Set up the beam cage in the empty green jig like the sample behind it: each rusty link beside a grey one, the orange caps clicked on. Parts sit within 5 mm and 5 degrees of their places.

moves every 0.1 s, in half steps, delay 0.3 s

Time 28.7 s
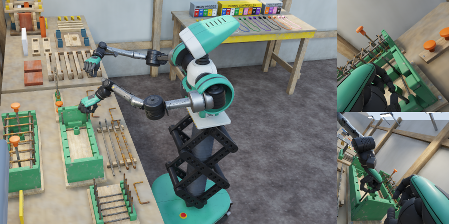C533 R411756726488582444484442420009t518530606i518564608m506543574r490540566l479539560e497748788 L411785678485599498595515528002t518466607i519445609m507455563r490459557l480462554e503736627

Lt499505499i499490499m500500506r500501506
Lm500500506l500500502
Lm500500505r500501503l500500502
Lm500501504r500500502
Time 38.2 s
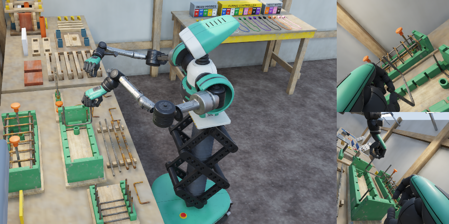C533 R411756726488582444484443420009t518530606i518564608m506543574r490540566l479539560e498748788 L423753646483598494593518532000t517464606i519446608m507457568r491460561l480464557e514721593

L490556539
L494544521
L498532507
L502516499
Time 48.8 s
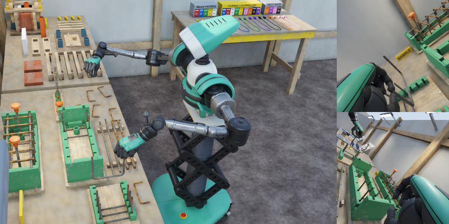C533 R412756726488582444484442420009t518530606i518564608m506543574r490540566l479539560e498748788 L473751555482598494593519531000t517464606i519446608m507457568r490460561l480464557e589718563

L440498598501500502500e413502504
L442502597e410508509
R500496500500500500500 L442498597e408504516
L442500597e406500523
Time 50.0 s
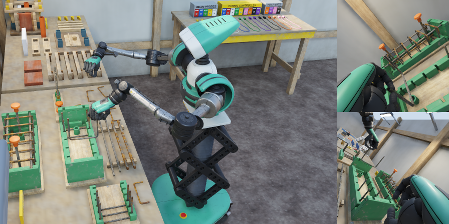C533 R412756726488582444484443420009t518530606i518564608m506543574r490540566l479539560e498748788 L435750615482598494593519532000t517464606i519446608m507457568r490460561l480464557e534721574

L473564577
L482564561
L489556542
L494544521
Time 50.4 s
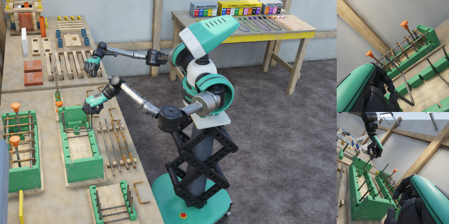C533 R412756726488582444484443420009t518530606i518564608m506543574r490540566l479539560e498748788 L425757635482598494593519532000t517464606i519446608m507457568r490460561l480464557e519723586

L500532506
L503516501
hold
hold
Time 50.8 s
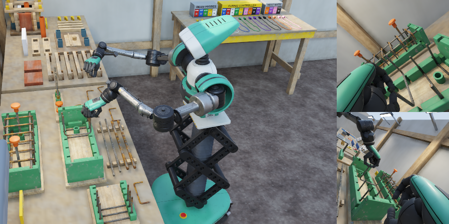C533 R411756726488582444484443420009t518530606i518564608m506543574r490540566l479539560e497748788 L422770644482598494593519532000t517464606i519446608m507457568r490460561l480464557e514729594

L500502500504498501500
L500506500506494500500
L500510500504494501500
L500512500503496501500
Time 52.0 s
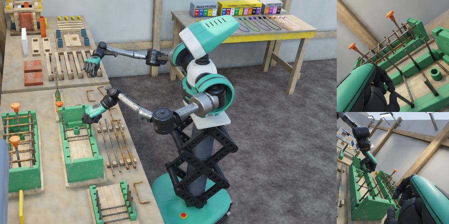C533 R412756726488582444484443420009t518530606i518564608m506543574r490540566l479539560e498748788 L422778645482598497592518536000t517464606i519446608m507457568r490460561l480464557e515732594

L500512500
hold
hold
hold
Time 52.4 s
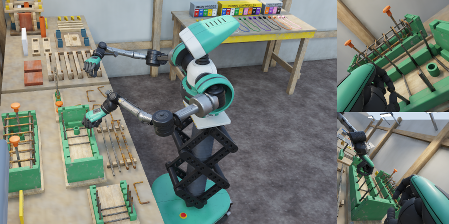C533 R411756726489582444484443420009t518530606i518564608m506543574r490540566l479539560e497748788 L422785645482598497592518536000t517464606i519446608m507457568r490460561l480464557e515736595

Lt502488494i502511493l500501500
Lt500500501i500501500l500500501
Lt500501500i500499500l500499500
Lt500502500i500498500l501499500
Lt500502499i500498499l501500500
Lt500503499i499498499
Lt500508501i498491499m500500502r500500502l500499501
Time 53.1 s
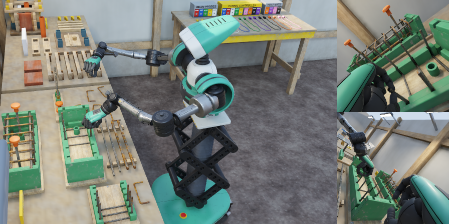C533 R412756726488582444484443420009t518530606i518564608m506543574r490540566l479539560e498748788 L422785645482598497592518536000t517465607i519445609m507457568r490460561l480464557e515736595

Lt500510502i498488500m500500504
Lt500505500m500500502r500500502
Lm499500503r500500502l500499500
Lr500500502l500499500
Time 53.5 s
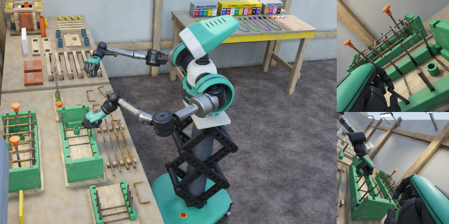C533 R412756726488582444484443420009t518530606i518564608m506543574r490540566l479539560e497748788 L422785645482598497592518536006t517470606i518441608m507457569r490460561l480464557e515736595

Lm500499503r500500502
Lr500500502l500499501
hold
L500486500
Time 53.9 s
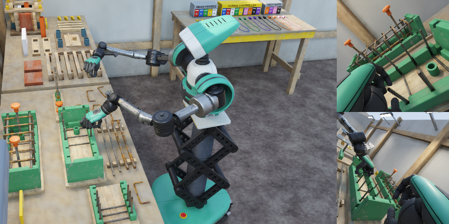C533 R412756726488582444484443420009t518530606i518564608m506543574r490540566l479539560e498748788 L422785645482598497592518536015t517475606i517432608m506457573r490460564l479462558e515736595

L500462500
L501440497
L503430495e499466490
L512442479
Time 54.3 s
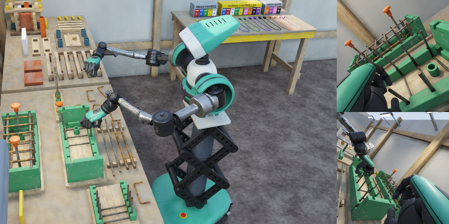C533 R412756726488582444484443420009t518530606i518564608m506543574r490540566l479539560e498748788 L422783645482598497592518536016t517475606i517432608m506456574r490460566l479461559e515735595

L527466453
L540488425499500498500
L549498408
L554500402499502498500e573492429
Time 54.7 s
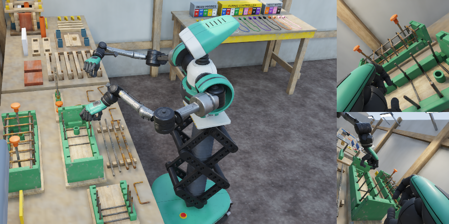C533 R412756726489582444484443420009t518530606i518564608m506543574r490540566l479539560e497748788 L423771642481598497592518536016t517475606i517432608m506456574r490460566l479461559e515730592

L554500402e581488433
L554498402498502501500e583488440
L554500402e586492448
L554500402e590488453
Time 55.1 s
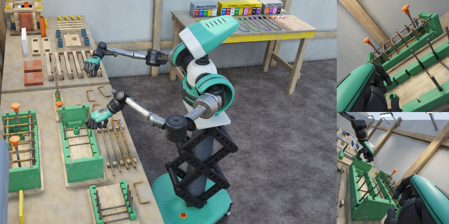C533 R412756726488582444484443420009t518530606i518564608m506543574r490540566l479539560e497748788 L434770623482598497592518535016t517475606i517432608m506456575r490460566l479461559e528729578

L554498402499502498500
L554500402
L554498402
L554500402498500501500
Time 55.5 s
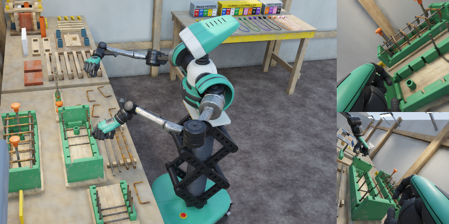C533 R412756726489582444484443420009t518530606i518564608m506543574r490540566l479539560e497748788 L447771600482598496592519534016t517475606i517432608m506456575r490460566l479461559e552726565

L553498400
L553498400
L554500402499502498500
L554500402
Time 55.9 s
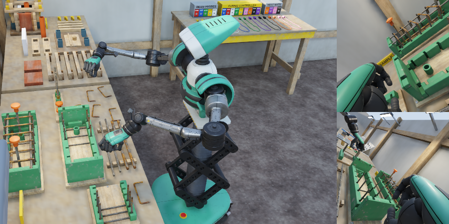C533 R412756726488582444484443420009t518530606i518564608m506543574r490540566l479539560e497748788 L457771582481598495592519533016t517475606i517432608m506456575r490460566l479461559e567724562

L553498400498500501500
L552498403498500501500
L551500407
L543506420
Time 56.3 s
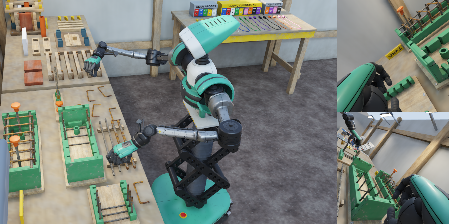C533 R412756726488582444484443420009t518530606i518564608m506543574r490540566l479539560e497748788 L469770561482598495593519532016t517475606i517432608m506456575r490460566l479461559e583721562

L531518441
L518528466
L508532487
L503526497498502501500
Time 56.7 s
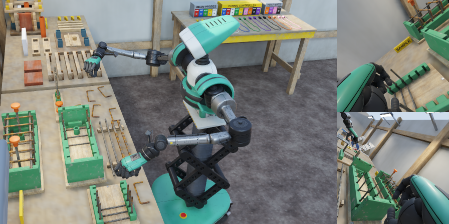C533 R412756726488582444484443420009t518530606i518564608m506543574r490540566l479539560e497748788 L478771543482598494593519532016t517475606i517432608m506456575r490460566l479461559e593719564

hold
L500502500
hold
hold
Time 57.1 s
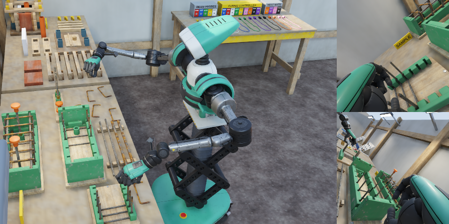C533 R412756726488582444484443420009t518530606i518564608m506543574r490540566l479539560e497748788 L480777540481598494593520531016t517475606i517432608m506456575r490460566l479461559e594719564

L499512504499498498500t501495500i501505500
L498524507
L499530504i501505500
L501528502t500498500i500505500
L500526500i500505500
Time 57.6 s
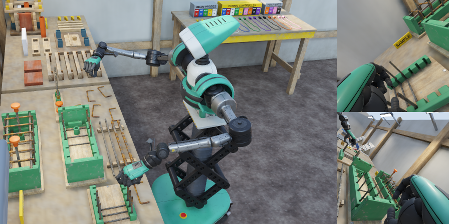C533 R412756726488582444484443420009t518530606i518564608m506543574r490540566l479539560e497748788 L480780541482598493593519532011t518471606i518435608m506456575r490460566l479461559e593719564

L500520500t500498500i501505500
L500512500t500497500i501506500
Lt500496500i501505500
Lt500496500i500505500
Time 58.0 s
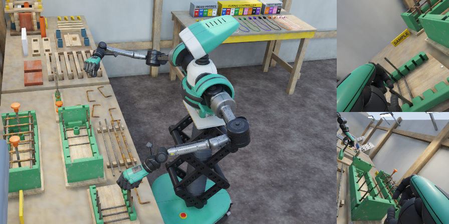C533 R412756726488582444484443420009t518530606i518564608m506543574r490540566l479539560e497748788 L480785541482598494593519532005t518469606i518441608m507456574r490460566l479461559e592720563

Lt500496500i500502500
Lt500498498i500504497m500500499
Lt502489493i503512491m500500497r500499498l500499498
Lt503482487i505519485r500500497l501500497
Lt503479486i505519485m500500497r500500497l501500497
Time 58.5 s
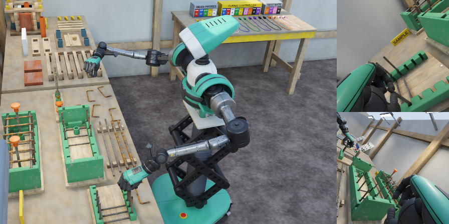C533 R412756726488582444484443420009t518530606i518564608m506543574r490540566l479539560e497748788 L480786541482598493593519532000t517465607i519445609m507456574r490460566l479461559e591720563

Lt503478486i505521485m500500497r500500497l501499497
Lm500500497r500500497l501500498
Lm500500497l502502500
hold
hold
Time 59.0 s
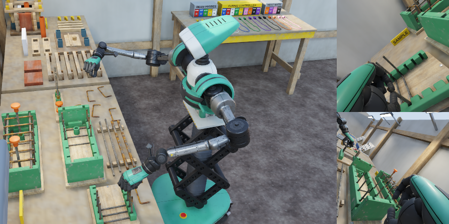C533 R412756726488582444484443420009t518530606i518564608m506543574r490540566l479539560e497748788 L480786541483598494593519532000t518465606i519446608m507456570r490460562l479461556e591720563

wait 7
L500480500
L500458500
L500438500
L500428500
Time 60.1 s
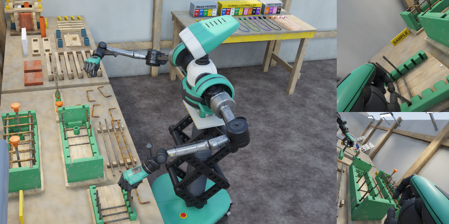C533 R412756726488582444484443420009t518530606i518564608m506543574r490540566l479539560e497748788 L480786541483598494593519532000t518465607i519447608m507456567r490460561l480463555e591720563

L498410501
L497396503
L489394516
L478406535502500499500
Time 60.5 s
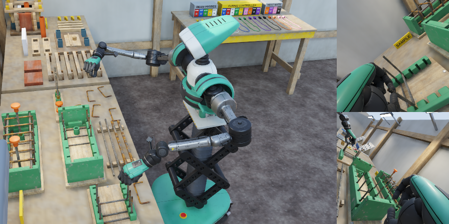C533 R412756726488582444484443420009t518530606i518564608m506543574r490540566l479539560e497748788 L480773541483598493593519532000t518465607i519447609m507456567r490460561l480463555e594718564

L461434560
L447462581
L441484594
L438494599e434508491
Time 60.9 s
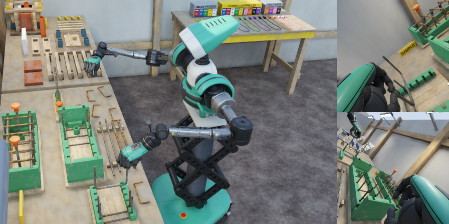C533 R412756726488582444484443420009t518530606i518564608m506543574r490540566l479539560e497748788 L478754544483598494593518532000t518465607i519447609m507456567r490460561l480463555e593717564

L438498599e427504495
L438498599e418500500
L438502599501502502500
L436500599
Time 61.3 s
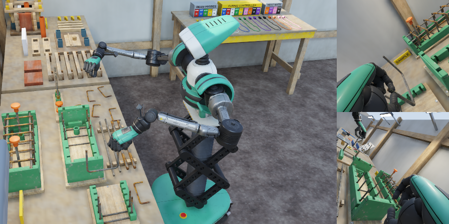C533 R411756726488582444484443420009t518530606i518564608m506543574r490540566l479539560e498748788 L466749562483598494593518532000t518465607i519447609m507456567r490460561l480463555e580720561

L438498599
L438500599
L440500598
L440506598
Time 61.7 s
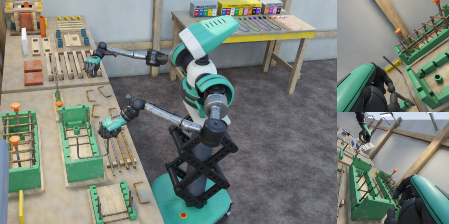C533 R412756726488582444484443420009t518530606i518564608m506543574r490540566l479539560e497748788 L452749583483598494593518531000t518465607i519447609m507456567r490460561l480463555e562720562

L444518597e414504546
L452536596e422508549
L462552589e439516544
L474566578
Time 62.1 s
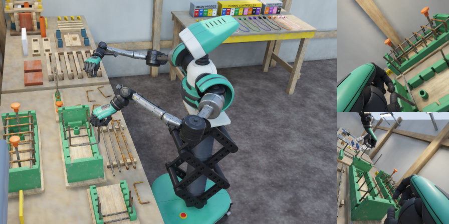C533 R412756726488582444484443420009t518530606i518564608m506543574r490540566l479539560e497748788 L439750603483598495593518531000t518465607i519447609m507456567r490460561l480463555e542721569

L480564561
R500498500 L486558545
L494544525
L499532509
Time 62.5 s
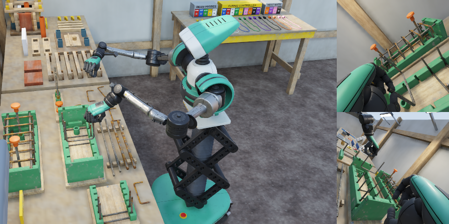C533 R412756726489582444484443420009t518530606i518564608m506543574r490540566l479539560e498748788 L429762624483598494593518532000t518465607i519447609m507456567r490460561l480463555e526726580

L502516499
hold
hold
hold
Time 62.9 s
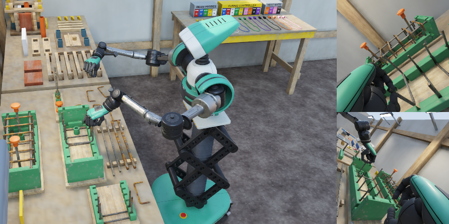C533 R411756726489582444484443420009t518530606i518564608m506543574r490540566l479539560e497748788 L428770628483598494593518532000t518465607i519447609m507456567r490460561l480463555e524729582

L500506500500498500500
L498514501502496499500
L498518501
L500516500
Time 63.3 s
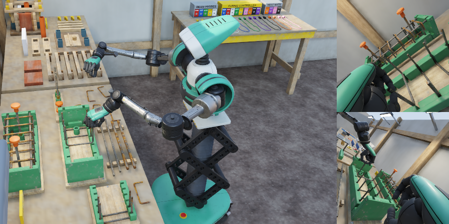C533 R411756726488582444484443420009t518530606i518564608m506543574r490540566l479539560e497748788 L428771628482598495593519532000t518465607i519447609m507456567r490460561l480463555e524730582

L500520500
L500526500e499504503
L501532502
L501534502
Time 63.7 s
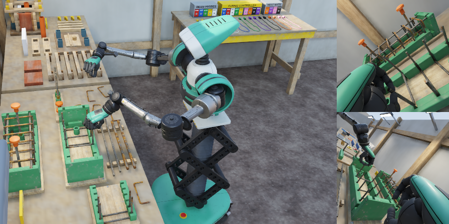C533 R411756726489582444484443420009t518530606i518564608m506543574r490540566l479539560e497748788 L427775628483598495593518533000t518465607i519447609m507456567r490460561l480463555e524731583

L502532499
L502526499
L500512500
L500504500
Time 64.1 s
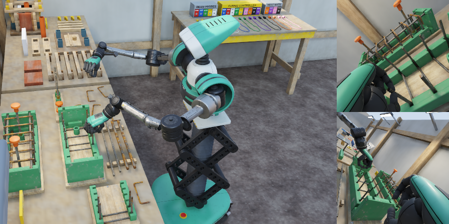C533 R411756726488582444484443420009t518530606i518564608m506543574r490540566l479539560e497748788 L427781628483598495593518533000t518465607i519447609m507456567r490460561l480463555e524733583

hold
hold
Lt503483489i504516488l499500500
Lt501494497i501506497l499500500
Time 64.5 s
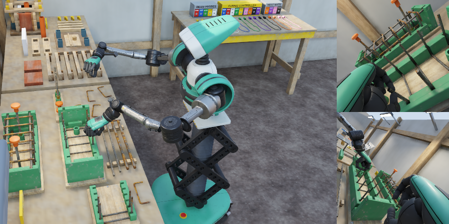C533 R411756726489582444484443420009t518530606i518564608m506543574r490540566l479539560e497748788 L427785628483598495593518533000t518465607i519447609m507456567r490460561l480463555e524735584

Lt500501500i500499500l501500500
Lt500501500l501500500
Lt500502500i500498500
Lt500503500i500498500
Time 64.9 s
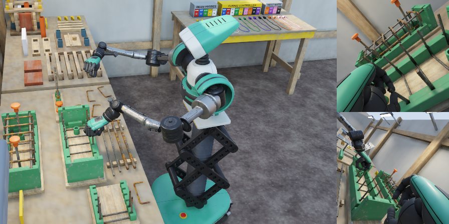C533 R411756726488582444484443420009t518530606i518564608m506543574r490540566l479539560e497748788 L427785628483598495593518533000t518466607i519446609m507456567r490460560l480463555e524735584

Lt500505500i499493499m500500501r500500501l500500501
Lt499509500i498488499m500500502r500500502l500499502
Lt499508499i498488499m500501505r500499503l500499503
Lt499503499m500500505r500499503
Lr500500502l500499502
